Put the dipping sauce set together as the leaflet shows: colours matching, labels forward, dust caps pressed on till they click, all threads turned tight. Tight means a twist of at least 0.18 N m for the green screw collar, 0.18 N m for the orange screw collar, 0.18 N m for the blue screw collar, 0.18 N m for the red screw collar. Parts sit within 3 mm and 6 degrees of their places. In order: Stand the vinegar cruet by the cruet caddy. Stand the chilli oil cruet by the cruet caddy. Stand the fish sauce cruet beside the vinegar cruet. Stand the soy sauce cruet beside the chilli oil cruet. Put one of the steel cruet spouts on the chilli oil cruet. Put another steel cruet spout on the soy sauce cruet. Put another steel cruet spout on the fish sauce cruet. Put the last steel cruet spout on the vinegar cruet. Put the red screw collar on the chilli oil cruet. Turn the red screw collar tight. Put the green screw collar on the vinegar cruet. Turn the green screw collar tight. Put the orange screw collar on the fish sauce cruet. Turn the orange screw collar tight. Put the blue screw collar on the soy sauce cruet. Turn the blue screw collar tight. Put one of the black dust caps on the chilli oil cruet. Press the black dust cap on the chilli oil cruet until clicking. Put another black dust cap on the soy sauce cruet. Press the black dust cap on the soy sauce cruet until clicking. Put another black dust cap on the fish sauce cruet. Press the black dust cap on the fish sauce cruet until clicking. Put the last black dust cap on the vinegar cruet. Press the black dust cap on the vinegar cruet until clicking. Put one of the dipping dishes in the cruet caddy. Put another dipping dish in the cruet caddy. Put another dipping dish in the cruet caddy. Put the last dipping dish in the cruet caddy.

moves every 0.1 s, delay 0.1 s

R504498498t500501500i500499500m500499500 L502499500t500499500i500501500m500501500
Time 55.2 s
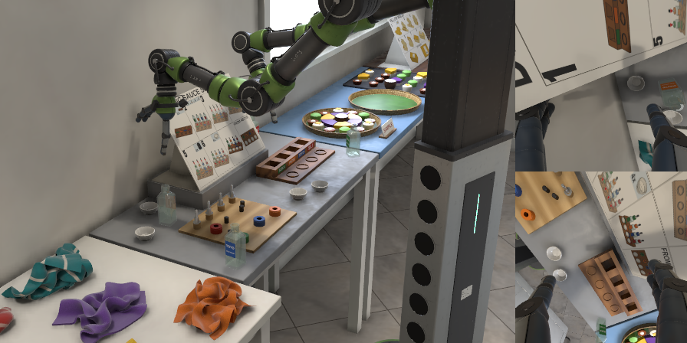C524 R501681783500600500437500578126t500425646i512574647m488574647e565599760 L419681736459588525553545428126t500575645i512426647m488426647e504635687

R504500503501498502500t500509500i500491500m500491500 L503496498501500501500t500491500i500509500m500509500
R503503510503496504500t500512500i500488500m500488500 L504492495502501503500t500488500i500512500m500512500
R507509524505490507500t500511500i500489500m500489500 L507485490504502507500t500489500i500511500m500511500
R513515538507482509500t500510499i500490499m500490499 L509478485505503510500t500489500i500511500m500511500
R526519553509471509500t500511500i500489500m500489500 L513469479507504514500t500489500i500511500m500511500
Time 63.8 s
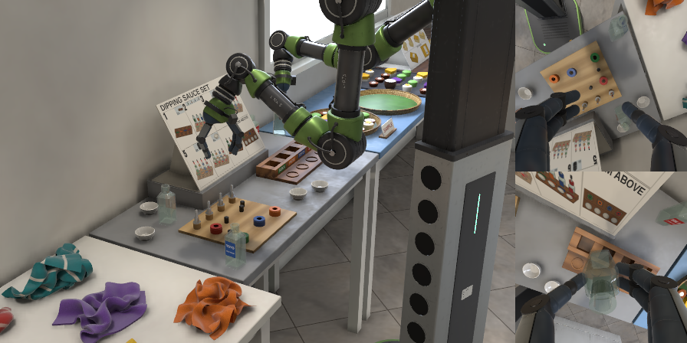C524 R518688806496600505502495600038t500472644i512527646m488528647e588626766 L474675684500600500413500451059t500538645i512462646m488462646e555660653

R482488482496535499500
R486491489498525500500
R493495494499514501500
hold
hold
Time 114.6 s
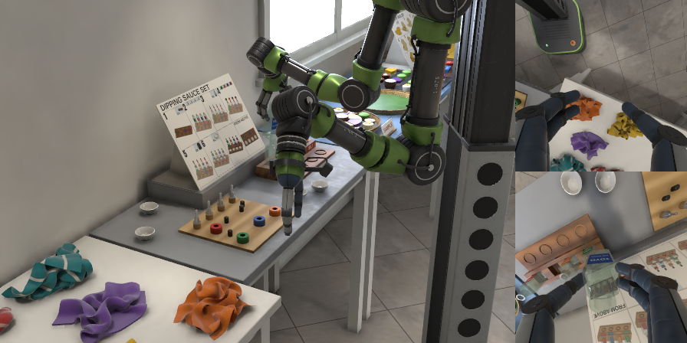C524 R513683789493600505425498434038t500472645i512528647m488528647e575647729 L519665563500600500484500401059t500538645i512462646m488462646e593650607

R538491581496482493500
R530499584499479497500
R525512582501479499500
R520534568501482500500
R515554551502486500500
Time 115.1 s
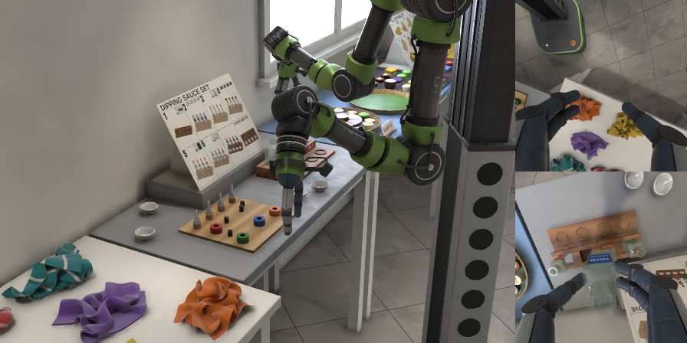C524 R527684825500600498446499416038t500472645i512528647m488528647e572643745 L519665563500600500484500401059t500538645i512462646m488462646e592650607

R509565530
R504564514502495500500
R501551504
R500535500
R500519499
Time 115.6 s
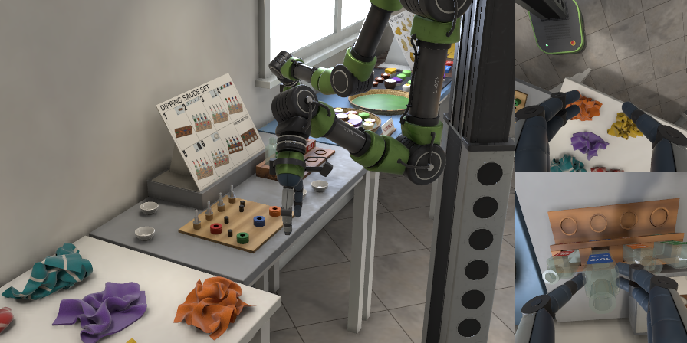C524 R529707833501600499452500412038t500472645i512528647m488528647e572642748 L519665563500600500484500401059t500538645i512462646m488462646e592650607

R501508499
hold
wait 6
R501498498
Rt500517495i500483495
hold
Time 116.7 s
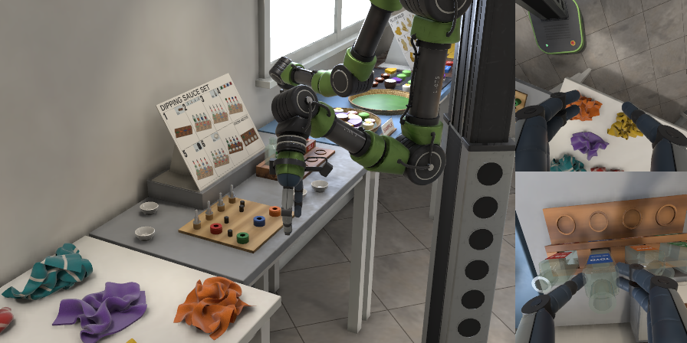C524 R529710832501600500452500412038t500472645i512528647m488528647e572642748 L519665563500600500484500401059t500538645i512462646m488462646e592650607

hold
R500498497500501500500
hold
R500501497
R501507498
R501516498
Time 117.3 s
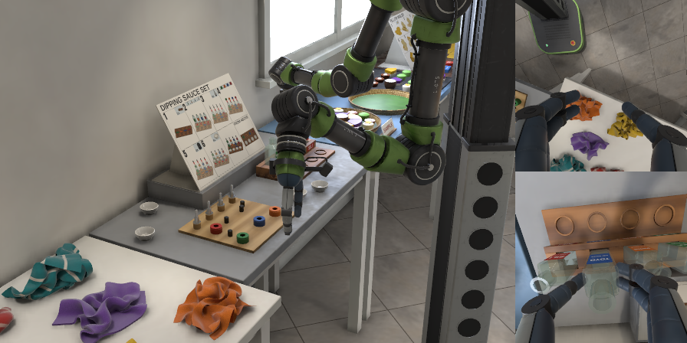C524 R529710832501600500452500412038t500472645i512528646m488527647e572642748 L519665563500600500484500401059t500538645i512462646m488462646e592650607

R501522499
R501521499
R501517499
hold
hold
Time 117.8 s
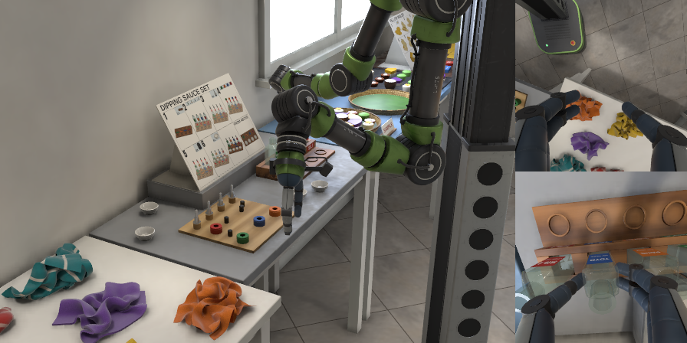C524 R529718832501600500452500412038t500472645i512527646m488527647e571642749 L519665563500600500484500401059t500538645i512462646m488462646e592650607

hold
R501500498
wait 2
Rt500509498i500492498m500492498
R500499499t500501500i500500501m500500501
R500494499t500499500i500502500m500502500
R501486499t500498500i500503500m500503500
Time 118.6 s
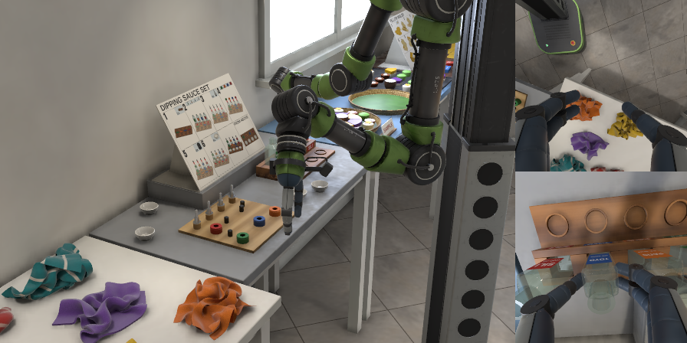C524 R529719831501600500452500412040t500471645i512527646m488527647e571642749 L519665563500600500484500401059t500538645i512462646m488462646e592650607

R501472499t500497500i500504500m500504500
R501460499t500493500i500508500m500508500
R500452497500499500500t500493500i500507500
R497452492499497500500
R489464478499493501500
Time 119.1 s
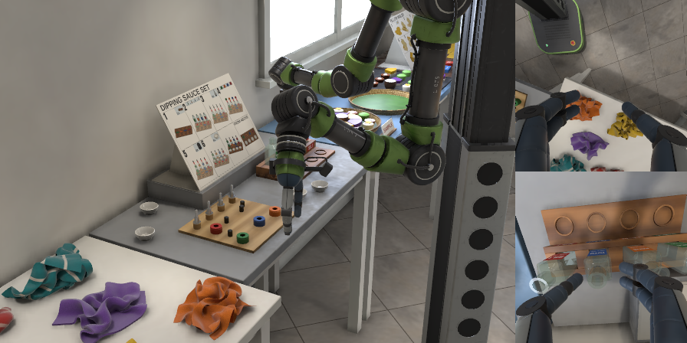C524 R529706831501600500452500412055t500463645i512536647m488536647e572643746 L519665563500600500484500401059t500538645i512462646m488462646e592650607

R479478463499489501500
R469491445498484501500t500500501
R462497433498480500500
R458500425498478500500
R457502423498477501500
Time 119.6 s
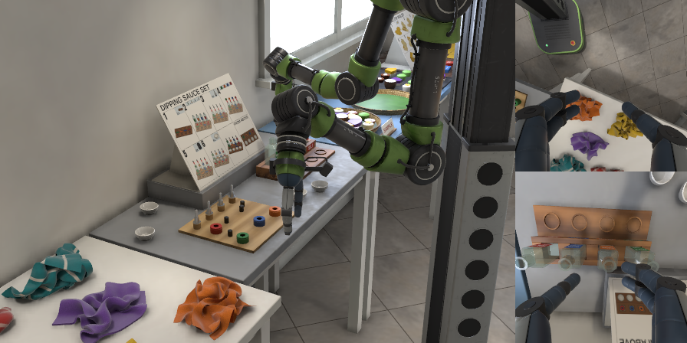C524 R520699815500600499467499406058t500462646i512537647m488537647e575646738 L519665563500600500484500401059t500538645i512462646m488462646e592650607

R457505423497477501500
R457508423497477501500
R456512423497477501500
R456515423497477501500
R456519424497478501500
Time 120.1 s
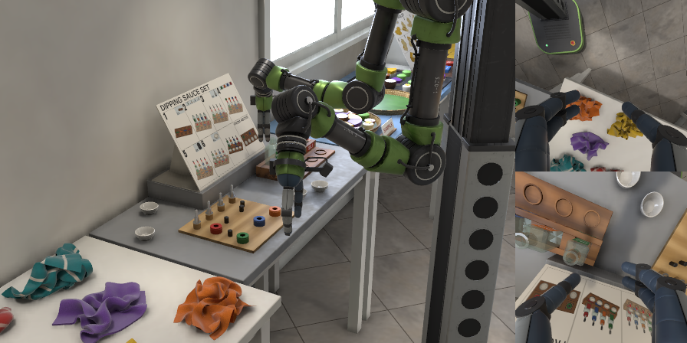C524 R503701783501600496499496400058t500462646i512537647m488537647e578648727 L519665563500600500484500401059t500538645i512462646m488462646e592650607

R457521425497478501500
R457523425497478500500
R458523427497478500500
R463524435497481500500
R469525447497484501500
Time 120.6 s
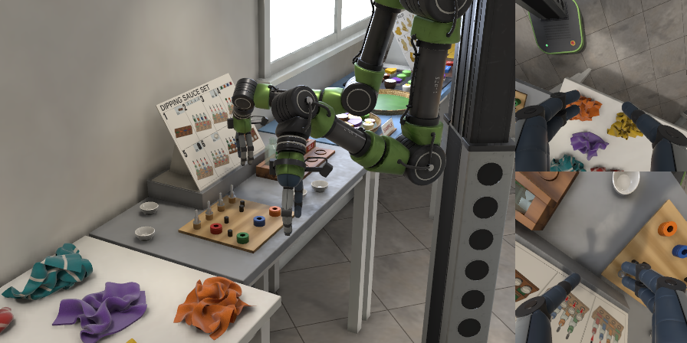C524 R484710749504600494534493406058t500462646i512537647m488537647e572647722 L519665563500600500484500401059t500538645i512462646m488462646e592650607

R480524465498490501500
R489521482
R497514493499498501500
hold
hold
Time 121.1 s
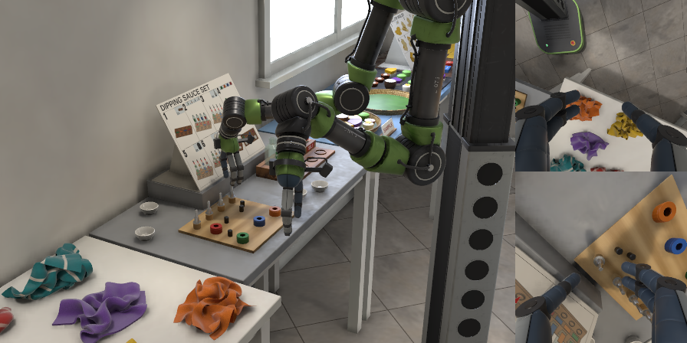C524 R477719737504600492544491411058t500462646i512537647m488537647e568646720 L518665563500600500484500401059t500538645i512462646m488462646e593650607

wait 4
R501499501
hold
R501500501
R501500501
hold
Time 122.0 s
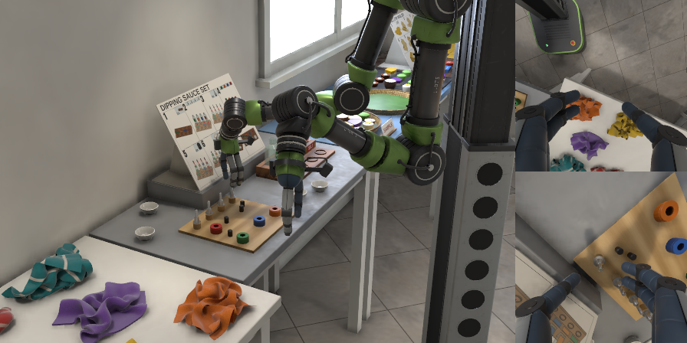C524 R477720737504600492545491411058t500462646i512537647m488537647e568646720 L519665563500600500484500401059t500538645i512462646m488462646e593650607

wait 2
R501505501501500500500t500509500i500492500m500491500
R502512501t500512500i500488500m500488500
R502521501t500512500i500488500m500488500
R502526501t500513500i500488500m500487500
R501526501t500504499i500498499m500497499
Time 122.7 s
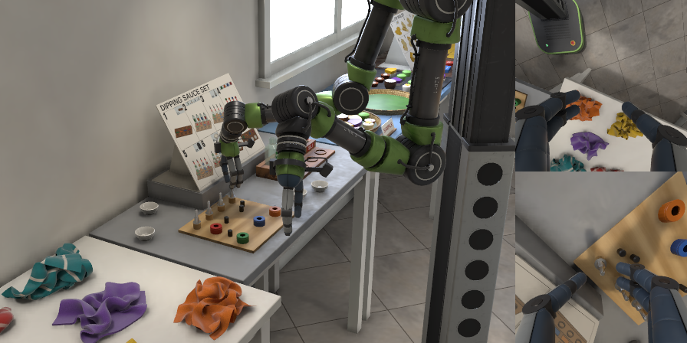C524 R478723737504600492545492411038t500472646i512527647m488527647e567646721 L519665563500600500484500401059t500538645i512462646m488462646e593650607

R501523500t500510497i500492498m500492498
R501514500t500502500i500498500m500498500
Rt500509498i500493499m500493499
Rt500500501i500499501m500499501
Rt500504499i500497499m500496499
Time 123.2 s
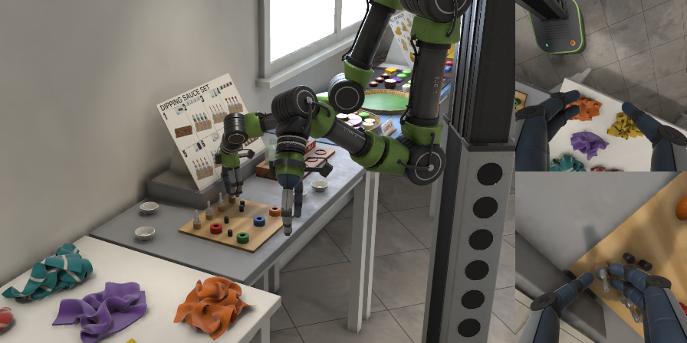C524 R478731738504600492545492411020t500482645i512520646m488519646e565645721 L518665563500600500484500401059t500538645i512462646m488462646e593650607

R501500500t500510497i500492498m500492498
Rt500498501i500499501m500500501
Rm500502501
Rt500492502
hold
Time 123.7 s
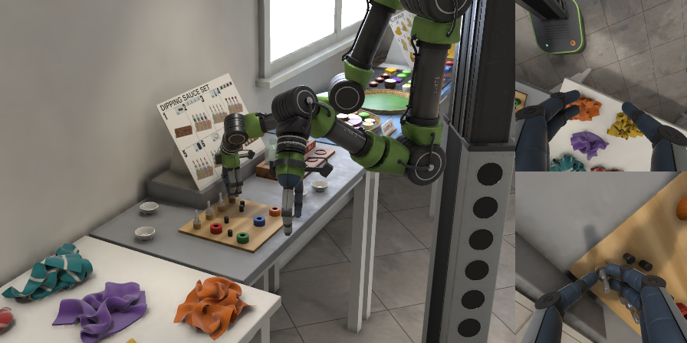C524 R478731738504600492545492411015t500484645i512516647m488516646e565645721 L519665563500600500484500401059t500538645i512462646m488462646e593650607

Rt500499500i500501500
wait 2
Rt500504500i500495500m500495500
hold
Rt500504500i500495500m500495500
Rt500504500i500494500m500495500
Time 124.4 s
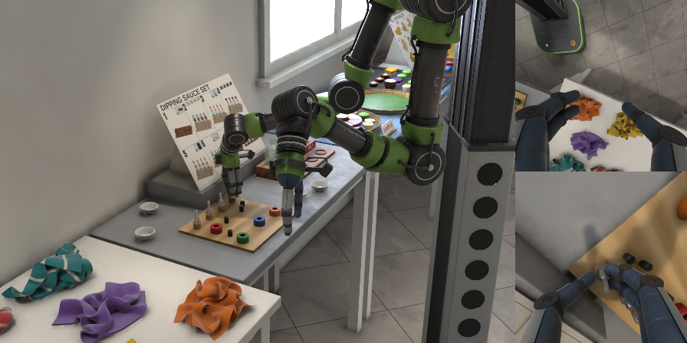C524 R478731737504600492545492411011t500485645i512513647m488513647e565645721 L519665563500600500484500401059t500538645i512462646m488462646e593650607

Rt500504500i500494500m500495500
Rt500504500i500499499m500500499
Rt500501500i500497499m500498499
R501499501t500503498i500494497m500495498
R501494500t500504497m500494498
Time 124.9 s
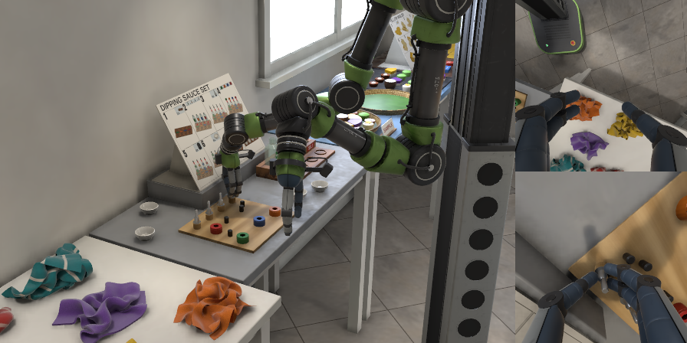C524 R478731737504600492545492411008t500487646i512512648m488512647e565645721 L519665563500600500484500401059t500538645i512462646m488462646e593650607

R501487500t500504498i500493497
R501478500
R502471502
R509468509500502500500
R518468518500506500500
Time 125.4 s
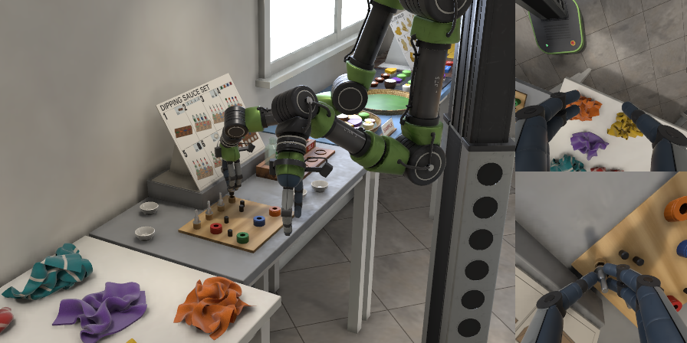C524 R478724738503600493545492411007t500487645i512511647m488511647e567646721 L519665563500600500484500401059t500538645i512462646m488462646e593650607

R532470533500511500500
R544471545500514500500
R554471556500517500500
R558470560500519499500
R559470563500520499500
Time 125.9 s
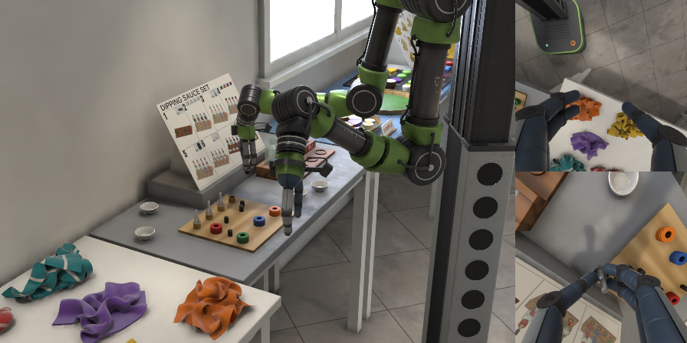C524 R495711757502600492526491404007t500487645i512511647m488511647e582649722 L519665563500600500484500401059t500538645i512462646m488462646e593650607

R558471564500520499500
R556473567501520500500
R554475570501520499500
R550478574501521499500
R546481577501521499500
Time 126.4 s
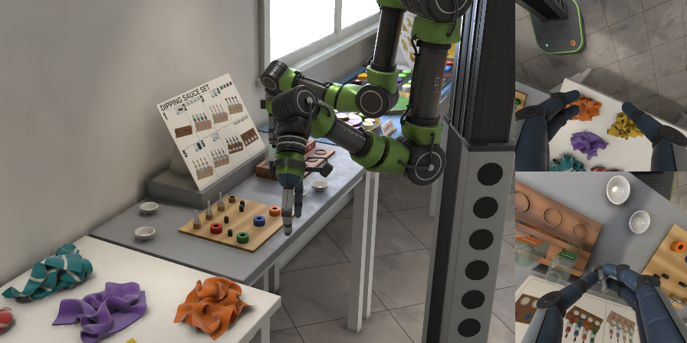C524 R514701782499600491500491400007t500487645i512511647m488511647e588649722 L519665563500600500484500401059t500538645i512462646m488462646e592650607

R541484580501521499500
R538487583501521499500
R534490585501521500500
R532492587501521500500
R529494586501521500500
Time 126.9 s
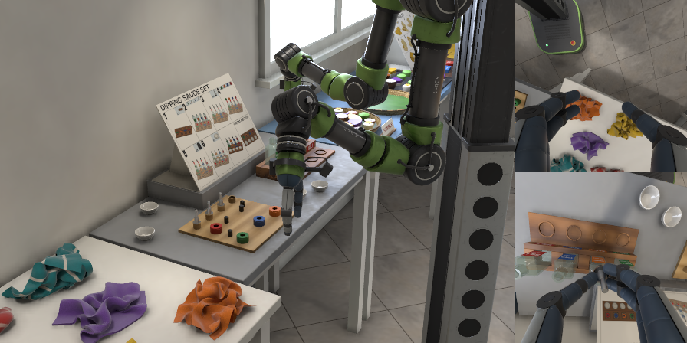C524 R531695819497600492468491406007t500487645i512511647m488511647e579646738 L518665563500600500484500401059t500538645i512462646m488462646e592650607

R527494584501520499500
R523497573501517499500
R519501560501514500500t500504499i500496499
R513508539501509500500
R507512521501505500500
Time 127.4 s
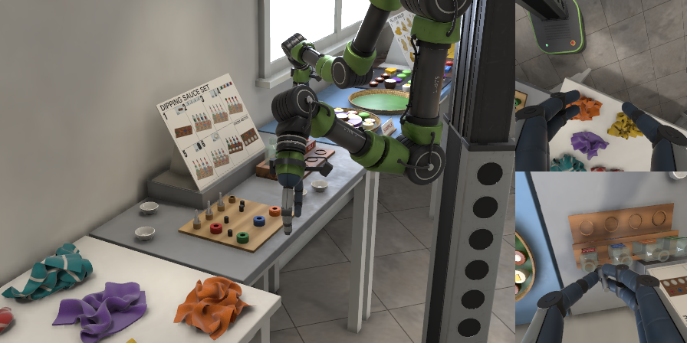C524 R538695846495600492448491415004t500488645i512510646m488509646e573639757 L519665563500600500484500401059t500538645i512462646m488462646e592650607

R503511507
hold
hold
hold
hold
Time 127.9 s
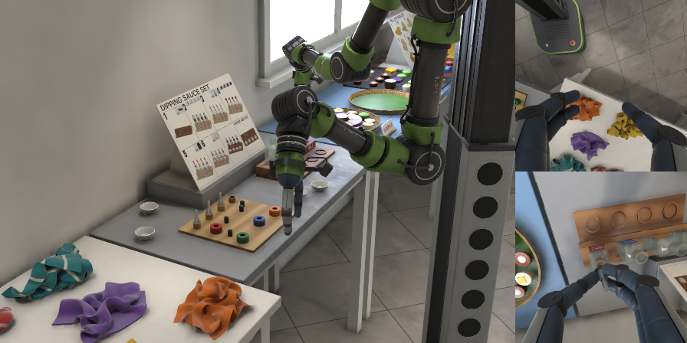C524 R539698850495600493446492417004t500488645i512510647m488509646e572636762 L519665563500600500484500401059t500538645i512462646m488462646e592650607

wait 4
R501498498
hold
hold
hold
R501500499498500501500
R501502499497500501500
R501504499497500501500
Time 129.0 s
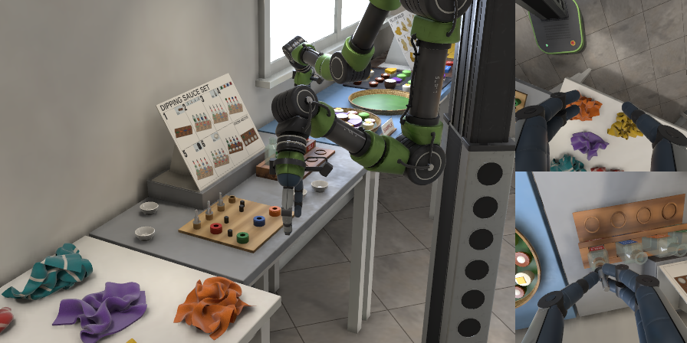C524 R539698850495599492446490417004t500488645i512510647m488509646e572636763 L519665563500600500484500401059t500538645i512462646m488462646e592650607

R501507499
R501509500t500504498i500495498m500499500
R501510499
R501510499
R501508499
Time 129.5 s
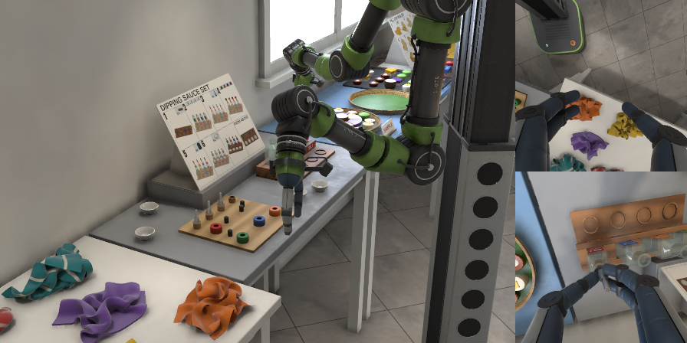C524 R539702850494599490446488417004t500489644i512510647m488509646e571635764 L519665563500600500484500401059t500538645i512462646m488462646e592650607

R501505499
hold
hold
Rt500502500i500496499
hold
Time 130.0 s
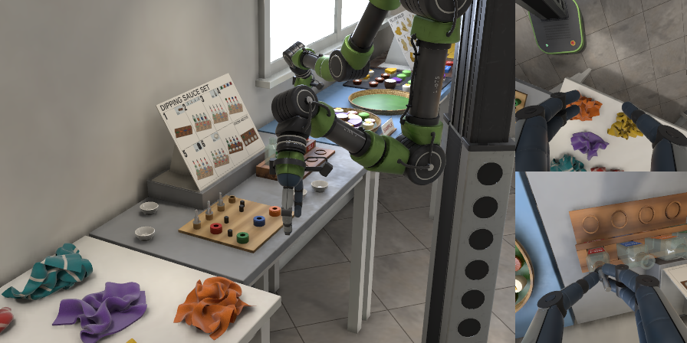C524 R539704850494599490446489417004t500489644i512510647m488509646e571635764 L519665563500600500484500401059t500538645i512462646m488462646e592650607

Rm500499500
Rt500502499i500498499
Rt500501499i500501500m500501500
Rt500499500i500502500m500502500
Rt500497500i500503500m500503500
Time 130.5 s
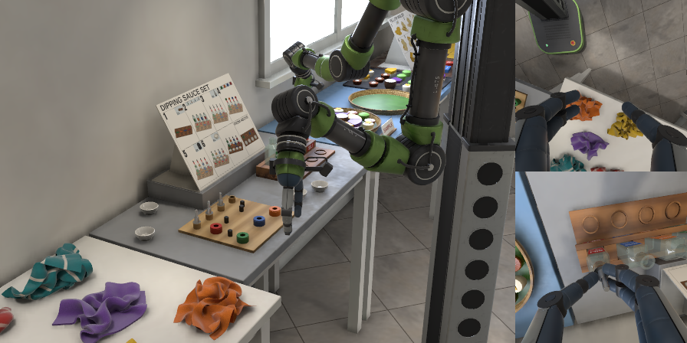C524 R539704850494599490446489417005t500488645i512511647m488510646e571635764 L519665563500600500484500401059t500538645i512462646m488462646e592650607

Rt500496500i500504500m500504500
Rt500494500i500506500m500506500
R501496499
R501489499t500498500m500504500
R501478499
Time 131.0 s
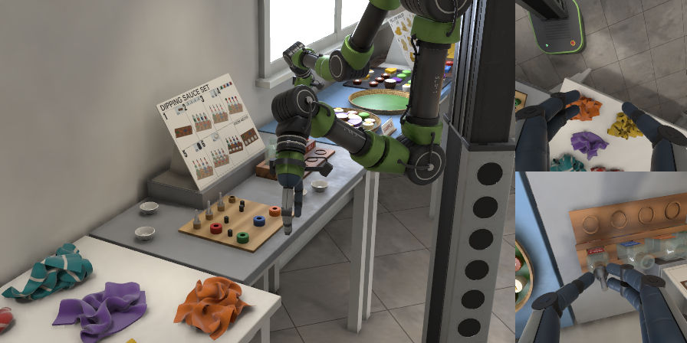C524 R539703850494599490446488417018t500482645i512517647m488516646e571635764 L519665563500600500484500401059t500538645i512462646m488462646e592650607

R501465499
R499460496500499500500
R496464490500497500500
R488476477500494500500
R479490461500490500500
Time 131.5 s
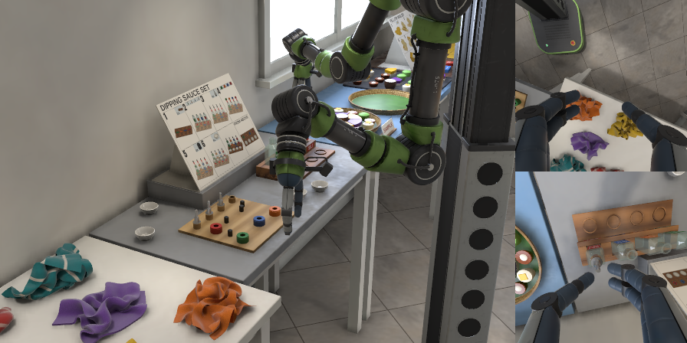C524 R538691848495599490447489416018t500482645i512517647m488517646e572636762 L519665563500600500484500401059t500538645i512462646m488462646e592650607

R469501446500486500500
R463507433500482500500
R458509426500480500500
R456510422500479500500
R456510422500479500500
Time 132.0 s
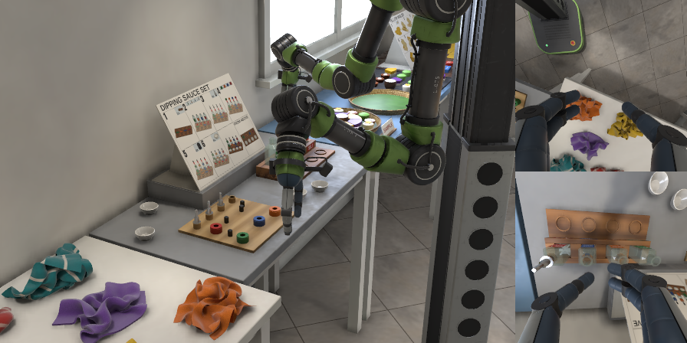C524 R523692821498599490470490405018t500482645i512517647m488517646e574644743 L518665563500600500484500401059t500538645i512462646m488462646e592650607

R456512422500479501500
R456514422500479501500
R456516423499479501500
R456517423499479500500
R456519423499479500500
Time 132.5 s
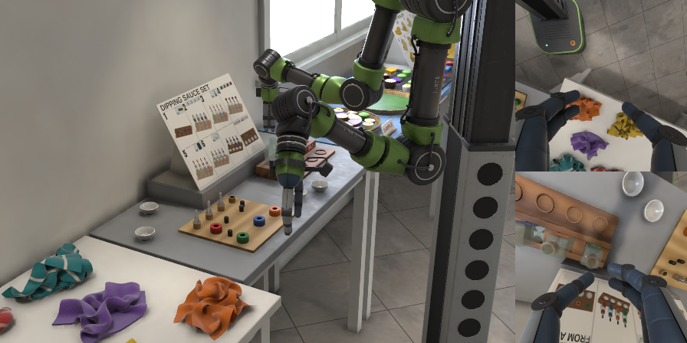C524 R505698788501600490499490400018t500482645i512517647m488517646e577648729 L519665563500600500484500401059t500538645i512462646m488462646e592650607

R456521423500480501500
R456523424500480501500
R457524425500480501500
R457526425499480501500
R457527425499480501500
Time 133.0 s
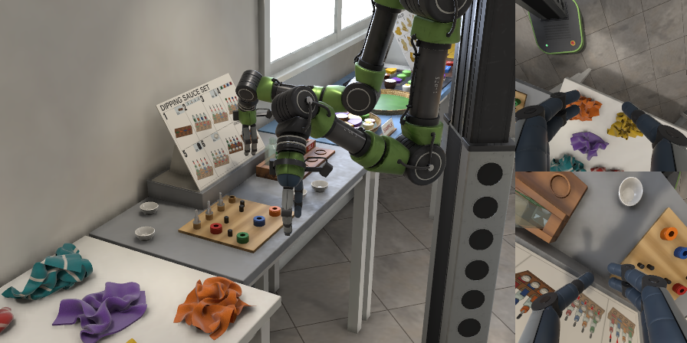C524 R488707757504600492528491404018t500482645i512517647m488517646e575648723 L519665563500600500484500401059t500538645i512462646m488462646e592650607

R456527425499480501500
R459525430500481501500
R463523437500483501500
R471518450500486501500
R479513464499490501500
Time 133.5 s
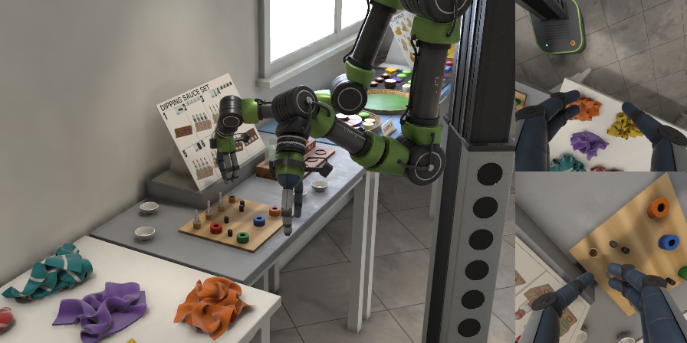C524 R473718729506600493552491415018t500482645i512517647m488517646e564645718 L518665563500600500484500401059t500538645i512462646m488462646e593650607

R488507478499494501500
R494503489
hold
hold
hold
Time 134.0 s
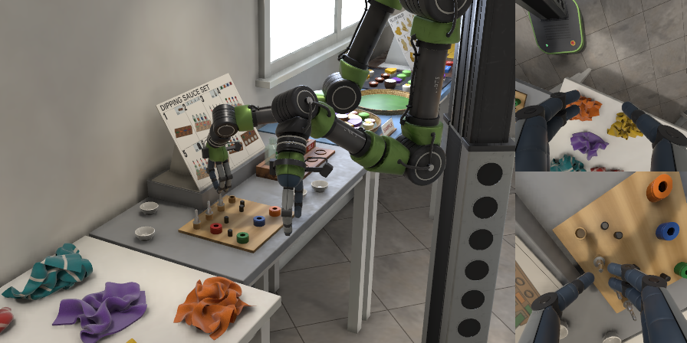C524 R469720723505600493556491418018t500482645i512517647m488517646e561644717 L519665563500600500484500401059t500538645i512462646m488462646e593650607

hold
hold
hold
R501500502
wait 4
R502505501
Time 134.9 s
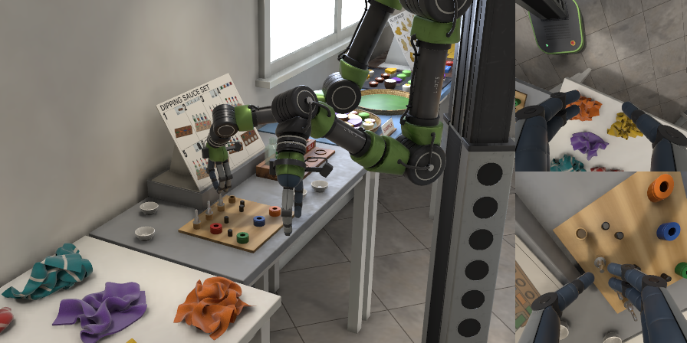C524 R469720723505600493556491418018t500482645i512517647m488517646e561644717 L519665563500600500484500401059t500538645i512462646m488462646e593650607

R503512501
R503520502
R502525501
R501525501500500501500
R500522500
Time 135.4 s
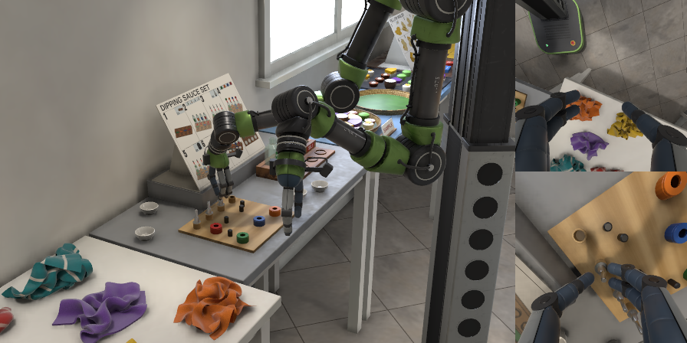C524 R470727723505600493556491418018t500482645i512517647m488517646e560643717 L519665563500600500484500401059t500538645i512462646m488462646e593650607

R501514500
hold
hold
hold
Rt500503500i500495499m500496500
R501499500500499500500i500494499m500495500
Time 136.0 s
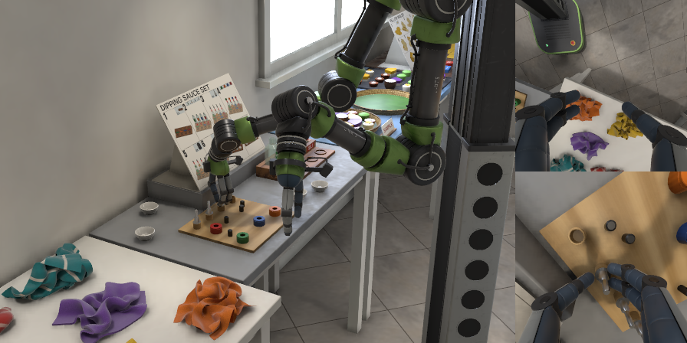C524 R470731723505600493556492418017t500482645i512517647m488517646e558642717 L519665563500600500484500401059t500538645i512462646m488462646e593650607

Rt500504501i500494500
R501499500500500500500t500504501i500495500m500495500
Rt500504500i500496500m500495500
Rt500505500i500499500m500500499
Rt500503500
R500499501t500504498i500497498m500496498
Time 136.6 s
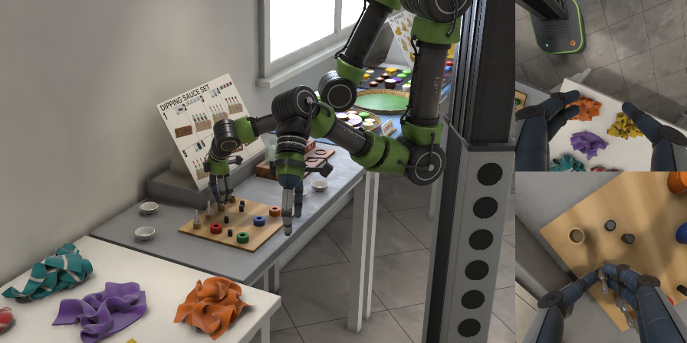C524 R470731723505600493557491418008t500487646i512511647m488513647e558642717 L519665563500600500484500401059t500538645i512462646m488462646e593650607

R501495501t500505497i500494497m500493498
R501488500t500503498i500495498m500495499
R501479500m500497500
R503472501i500499500
R509469508500502500500
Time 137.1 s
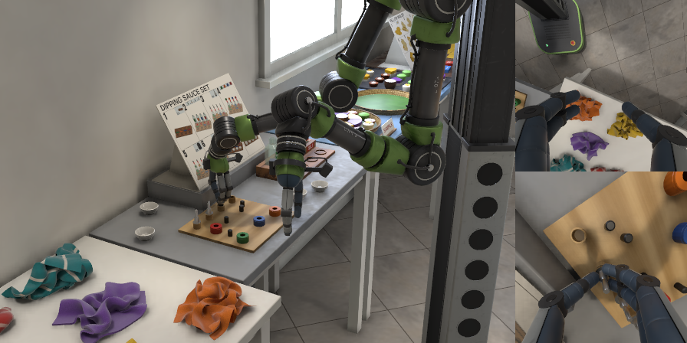C524 R470728723505600493557492418004t500489645i512510646m488511646e559643717 L518665563500600500484500401059t500538645i512462646m488462646e593650607

R517468517500505500500
R531470532500510500500t500503499i500498499m500496498
R543470544500513500500i500497499
R552471554500516500500t500504499
R557470559500517499500
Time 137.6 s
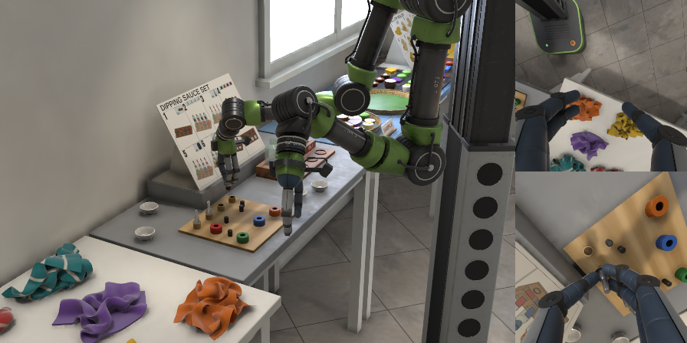C524 R477716732504600493549492413004t500489645i512510646m488511646e570647719 L518665563500600500484500401059t500538645i512462646m488462646e593650607

R558471561500518499500
R558471563500519499500m500496499
R556473566500519500500
R553475569500519500500
R549479573501520499500
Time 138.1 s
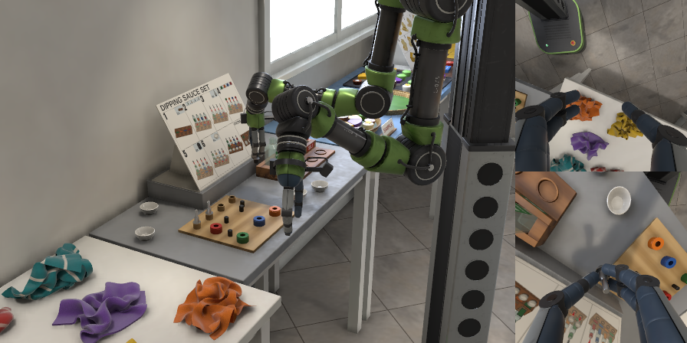C524 R500704758501600491526491404004t500489645i512509646m488511646e586649721 L519665563500600500484500401059t500538645i512462646m488462646e592650607

R546482576501520499500
R541485579501520499500
R538487582501520499500
R533490584501520499500
R530493585501520499500
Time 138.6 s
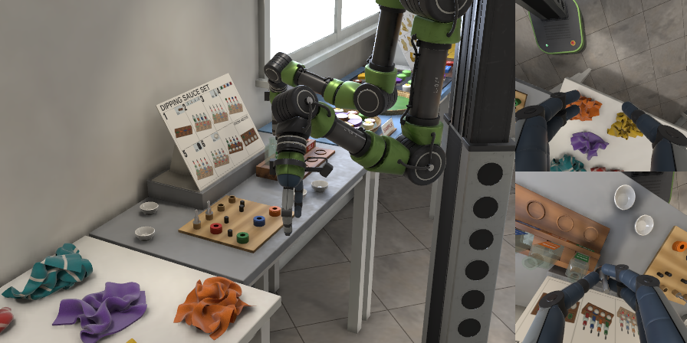C524 R517696789499600491498491400004t500489645i512509646m488511646e586649725 L519665563500600500484500401059t500538645i512462646m488462646e592650607

R528494585501519499500
R526495583501518500500
R523498573501516500500
R519503559501513500500m500495498
R513509538501509500500
